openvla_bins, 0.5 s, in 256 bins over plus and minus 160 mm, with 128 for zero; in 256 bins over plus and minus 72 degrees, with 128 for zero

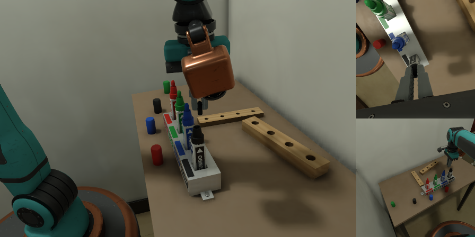R 42 -31 495, 9 86 50, 100 -7 -7, 9. Camera 402, -9 -87 -49

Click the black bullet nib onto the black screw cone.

125 136 122 128 128 128 0
